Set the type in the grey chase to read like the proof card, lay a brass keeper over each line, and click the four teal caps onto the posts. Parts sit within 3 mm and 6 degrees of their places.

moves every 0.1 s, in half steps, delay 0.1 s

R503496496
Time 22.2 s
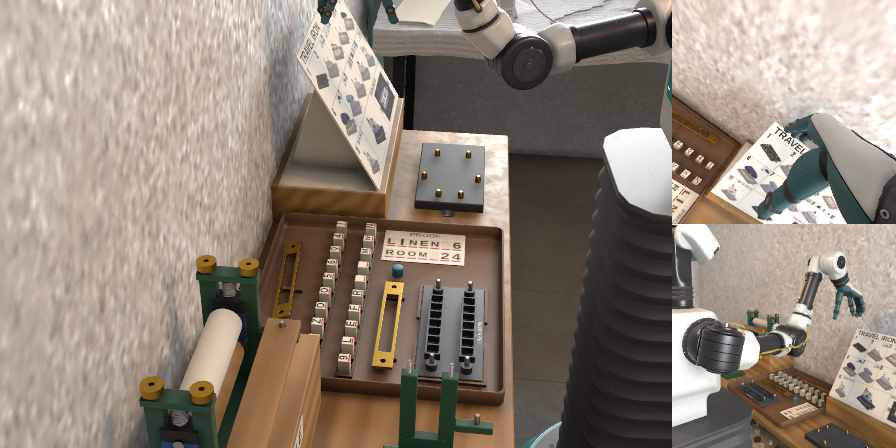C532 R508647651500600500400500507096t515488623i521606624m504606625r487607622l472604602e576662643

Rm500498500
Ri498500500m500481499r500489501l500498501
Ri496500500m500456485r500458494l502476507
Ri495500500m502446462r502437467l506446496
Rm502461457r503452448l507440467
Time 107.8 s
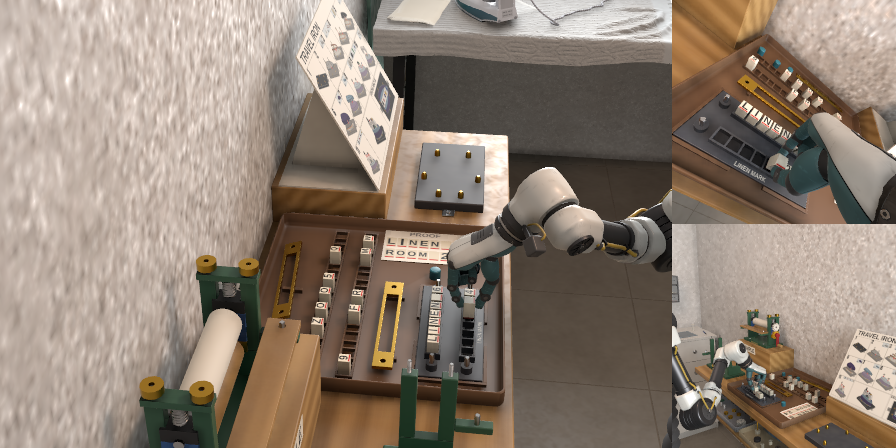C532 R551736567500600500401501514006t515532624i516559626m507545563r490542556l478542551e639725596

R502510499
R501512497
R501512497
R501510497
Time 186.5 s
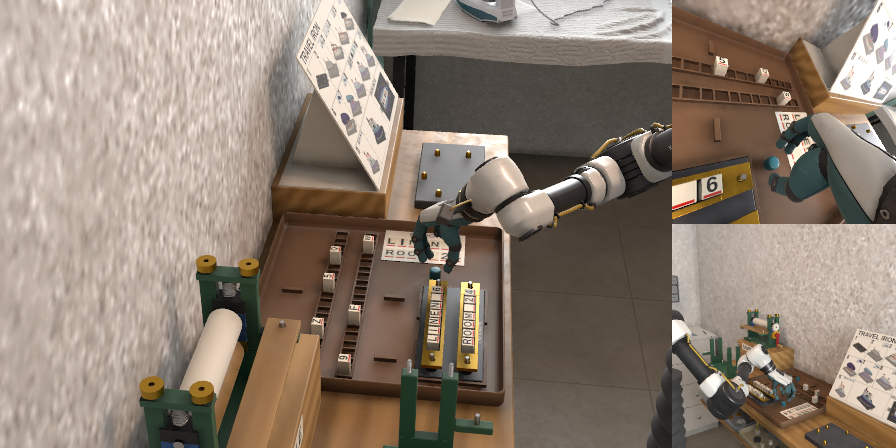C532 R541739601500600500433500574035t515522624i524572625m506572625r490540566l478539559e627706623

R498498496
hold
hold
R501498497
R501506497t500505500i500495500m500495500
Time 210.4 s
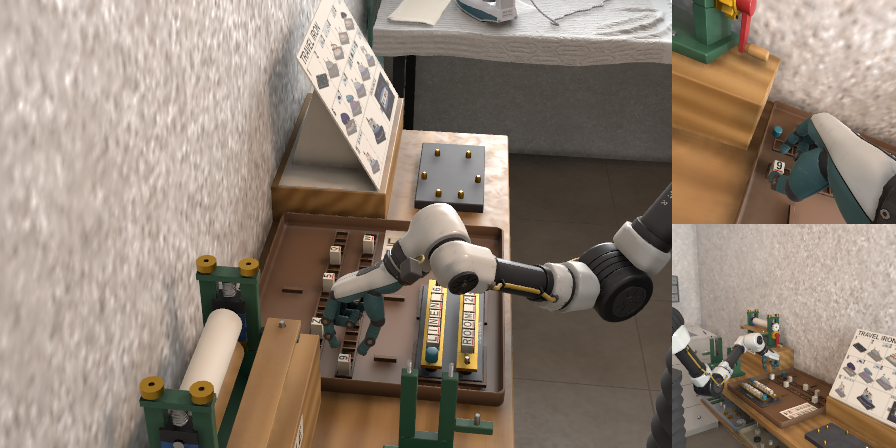C532 R501733536485596475405493531013t516526623i516565624m506543573r490540566l479539559e604719557

R461504507486536503500t499498501i499502501m500500501r500500501l500500501
R459504508486538503500t500504499i500496499m500500499r500500499l500500499
R454504506485538506500t499497501i499505501m500500502r500500501l500500501
R452506507485536506500
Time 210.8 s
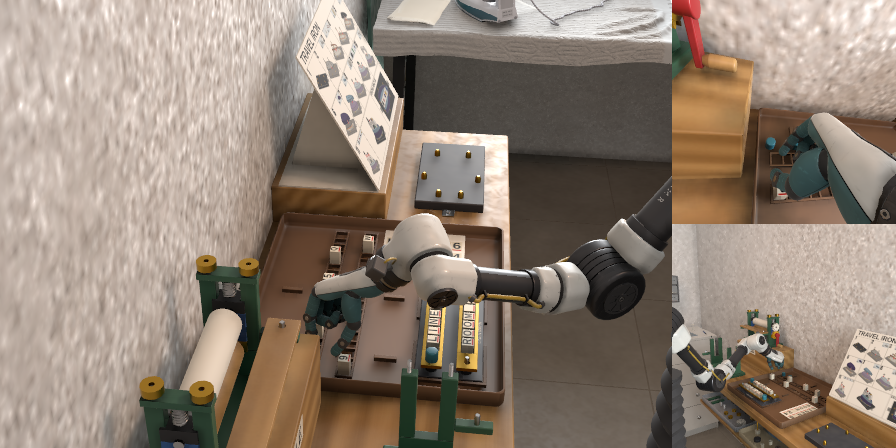C532 R492734538476592471416495554010t515528623i516564624m506543573r490540565l479539559e600716554

R454510506487532505500
R459512508490526503500
R473518505494516501500
R490520503496508502500
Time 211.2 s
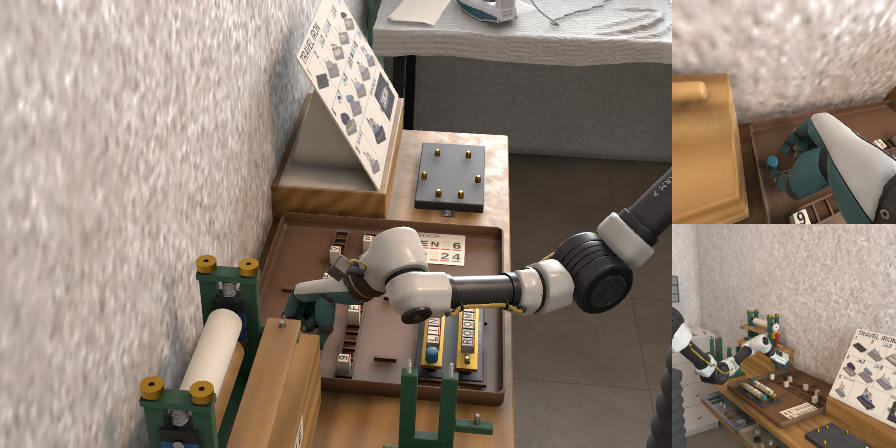C532 R481737540466589469431500573015t515526624i515568625m506544575r490540566l478539559e593709551

R500514500
hold
R504498498500500500500
hold
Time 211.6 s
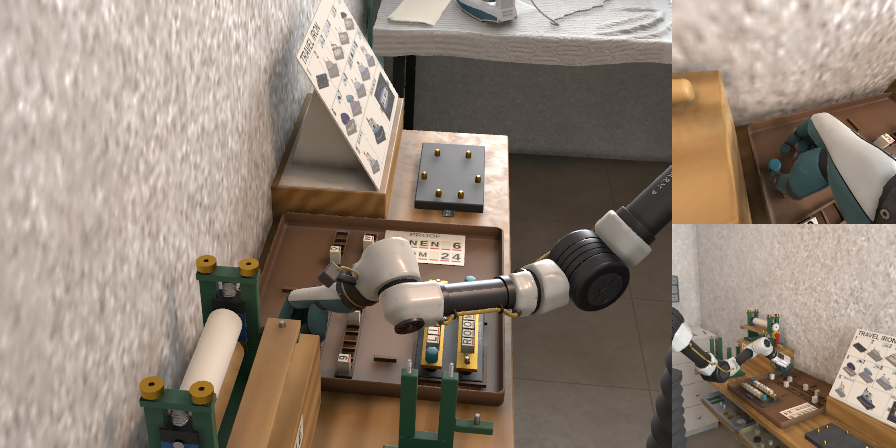C532 R480740540465588468433500574015t515525624i515568625m506544575r490540566l478539559e593709551

hold
R495512494t500505500i500496500
R489526492
R492524493i500495500
R498512496t500504500i500495500
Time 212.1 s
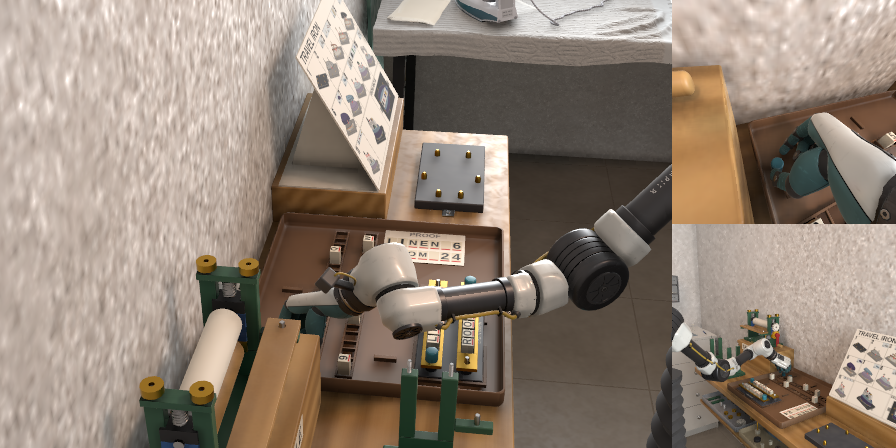C532 R479744539465588468433500574010t515530624i515565625m506543574r490540566l478539559e592708550

Ri500495500
R504500498t500500499i500498500
Rt501504498i501495498m500500499r500500499l501500499
Rt501509497i502491496m500500497r500500497l501500497
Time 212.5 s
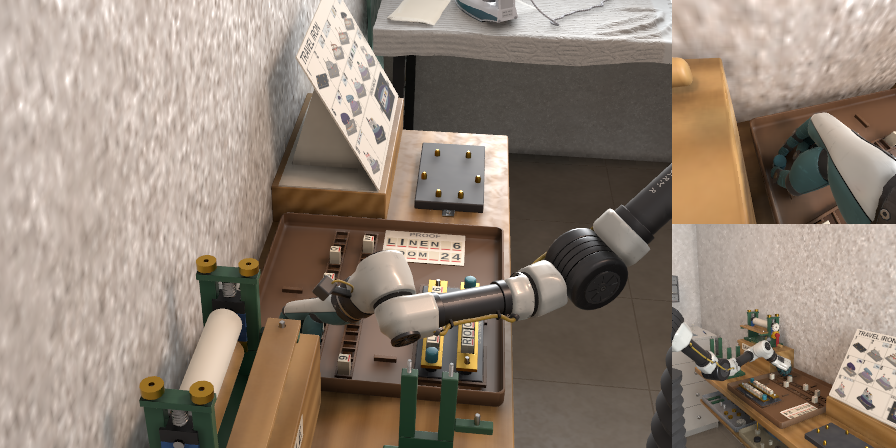C532 R478744539465588468433500574008t515530624i515562626m506544574r490540566l478539559e592708550

Rt501511497i502490496
R502496499i501491497m500500497r500500497l501500497
Rm500500497r500500497
Rm500500497r500500497l501501498
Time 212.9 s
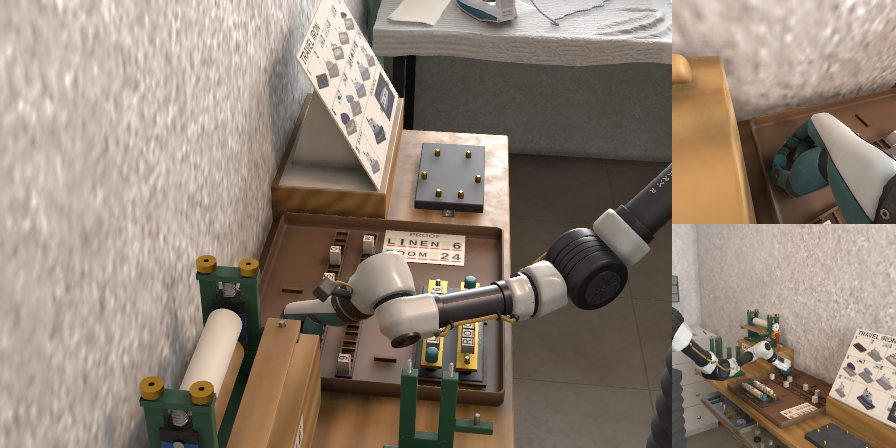C532 R478745539465588468433500574006t515531623i516561625m506544571r490540563l479539556e592708550

R502492499m500500497r500500497l500500498
R502476499
R504456500500496500500m500500497r500501497l500500498
R513444500500490500500
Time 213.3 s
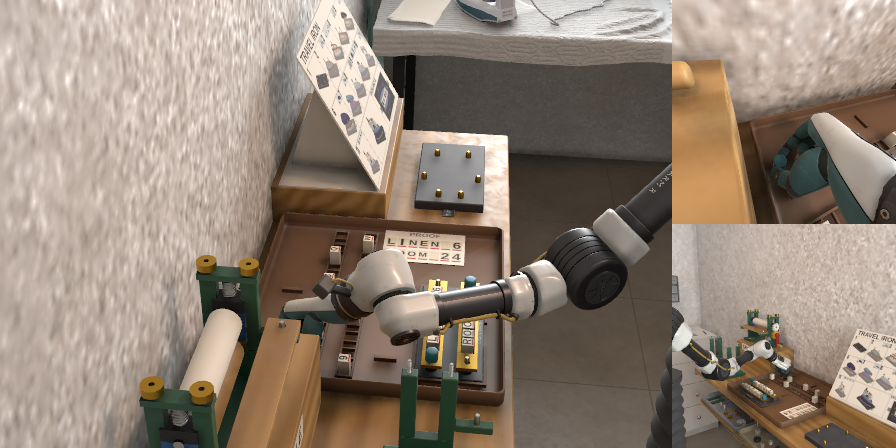C532 R478743538465588468433500574006t515531623i516561625m506544568r490540559l479539554e592708550

R527444500500484500500m500500497l500501498
R540454499500480500500m500500497r500501498
R553466502500476500500
R565480500500470500500
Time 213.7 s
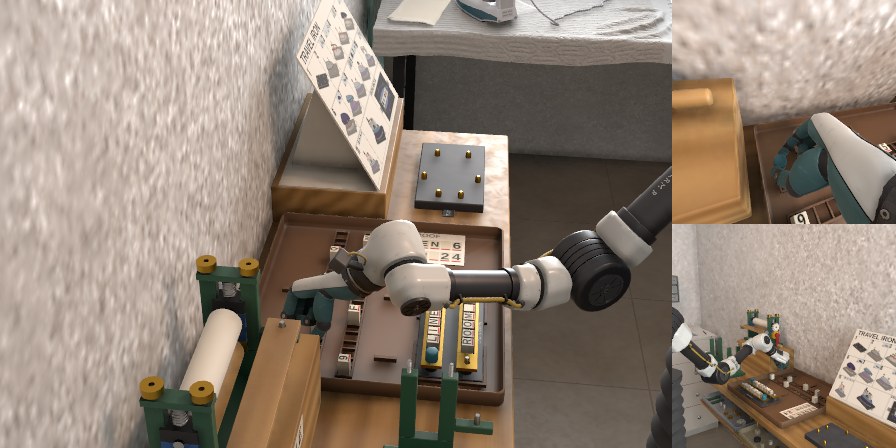C532 R485733539470588464423500564006t515531623i516561625m507544563r490541556l479540551e596712554

R576488499500464500500t500510498m500501499r499502499l500501500
R578496498500460500500
R574496500500458500500
R572498499500458500500
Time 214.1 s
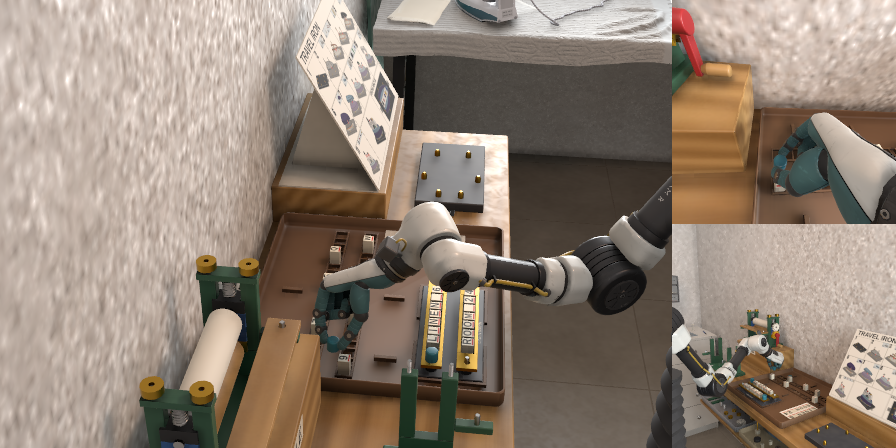C532 R500732538480588457410500543007t515531624i515561625m507545563r490543556l478541551e606720564

R570496500500458500500
R569496498500458500500
R569496498500458500500
R569496498500460500500
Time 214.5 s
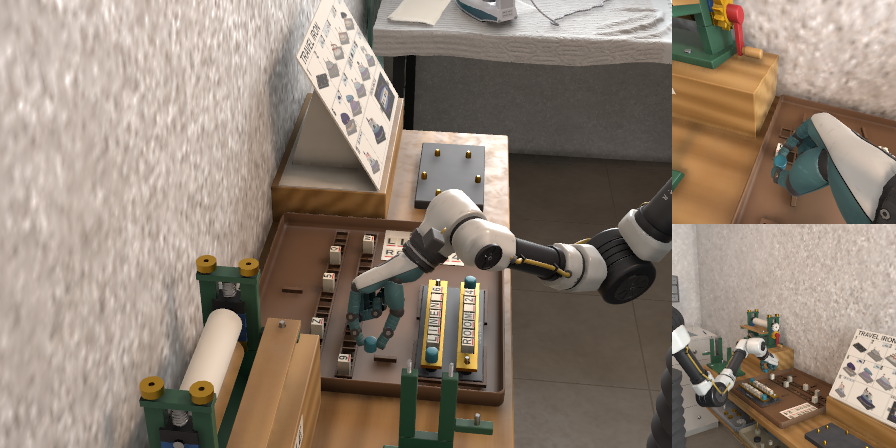C532 R514732538492588454401499516007t515531624i515561625m507545563r490543556l478541551e613724576

R569498498499460498500
R572496496499458498500
R575496497499458498500
R580496499500460500500
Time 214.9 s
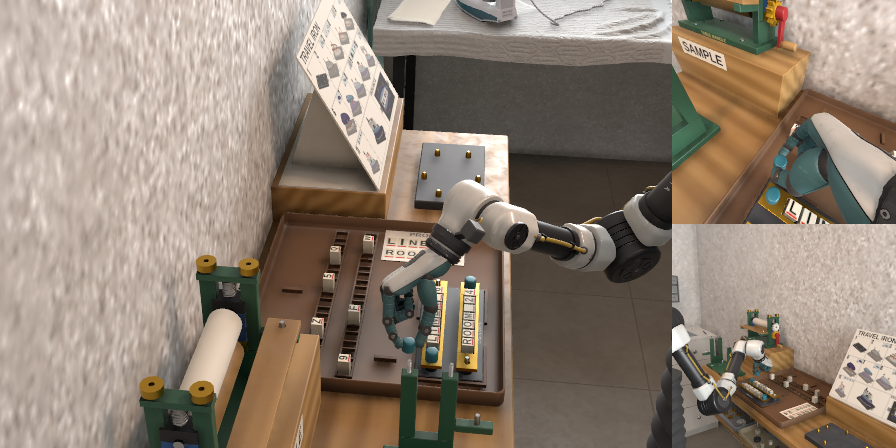C532 R527732538504588453400500491007t515531624i515561625m507545563r490543556l478541551e617723587

R584498497500462500500
R581500496500466500500
R565502495499476498500
R544508497499484498500
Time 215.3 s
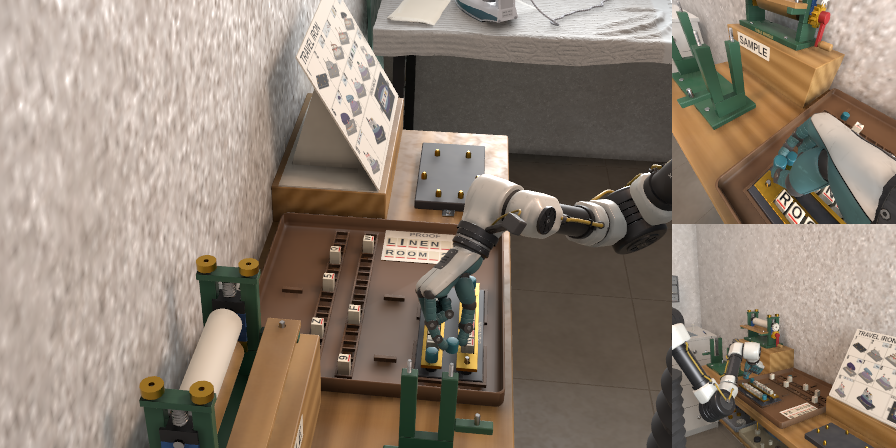C532 R543732538515589456406500467007t515531624i515561625m507545563r490543556l478541551e624720602

R525514496
R510510497
R504504498500498500500
hold
